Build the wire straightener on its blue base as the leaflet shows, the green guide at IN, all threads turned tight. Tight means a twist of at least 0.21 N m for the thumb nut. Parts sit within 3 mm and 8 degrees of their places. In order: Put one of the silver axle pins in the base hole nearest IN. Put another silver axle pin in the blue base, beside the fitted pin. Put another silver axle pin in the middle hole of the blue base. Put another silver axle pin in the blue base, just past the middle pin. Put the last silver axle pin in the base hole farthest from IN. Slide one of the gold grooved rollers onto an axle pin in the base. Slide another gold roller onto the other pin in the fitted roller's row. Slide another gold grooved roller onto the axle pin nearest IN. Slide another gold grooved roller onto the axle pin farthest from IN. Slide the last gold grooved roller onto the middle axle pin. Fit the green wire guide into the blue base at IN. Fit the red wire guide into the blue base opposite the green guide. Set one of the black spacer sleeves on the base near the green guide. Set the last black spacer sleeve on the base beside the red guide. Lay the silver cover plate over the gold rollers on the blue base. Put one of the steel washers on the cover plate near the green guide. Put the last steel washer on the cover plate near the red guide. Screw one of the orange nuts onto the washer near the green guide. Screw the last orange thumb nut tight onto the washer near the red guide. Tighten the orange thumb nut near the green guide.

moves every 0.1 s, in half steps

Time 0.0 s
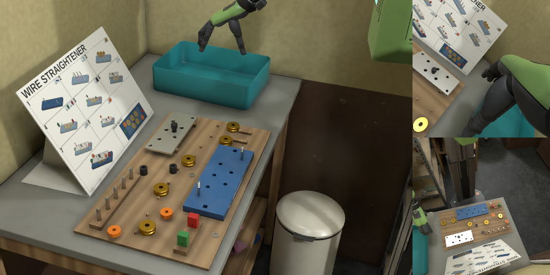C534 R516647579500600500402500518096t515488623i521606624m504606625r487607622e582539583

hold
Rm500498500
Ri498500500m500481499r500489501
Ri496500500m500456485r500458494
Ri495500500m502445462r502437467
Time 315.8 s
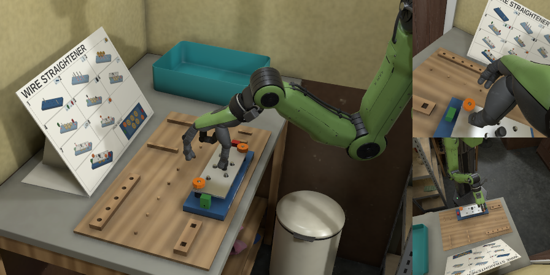C534 R505669481488598487408494538060t514509624i524584625m506584625r490540565e595662493

R521414495525472503500t501500500r500501501
R521416495524474505500
R521416495521478506500
R520424497514486503500
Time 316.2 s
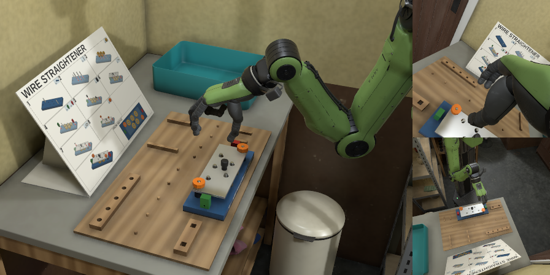C534 R509651481485599501403485520060t515509624i524584625m506584625r490540566e589661493

R516440498508494501500
R507466498
hold
hold
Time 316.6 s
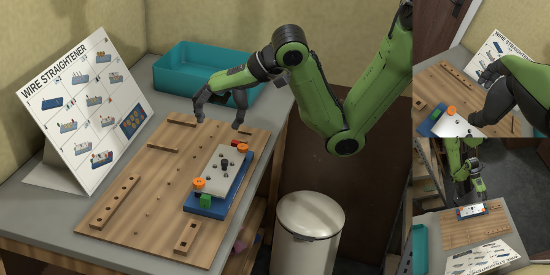C534 R511645481485599503403484518060t515509624i524584625m506584625r490540566e583659492

R500500500
hold
hold
hold
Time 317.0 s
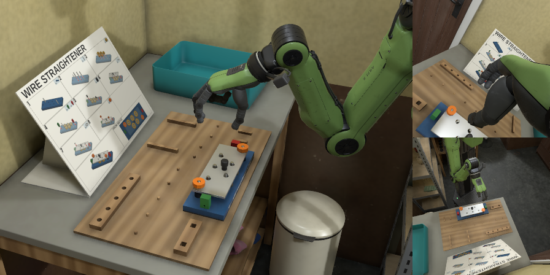C534 R511645481485599503403485518060t515509624i524584625m506584625r490540566e583659492

hold
hold
hold
hold
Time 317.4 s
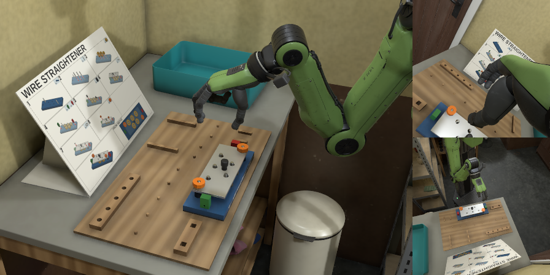C534 R511645481485599503403485518060t515509624i524584625m506584625r490540566e583659492

done
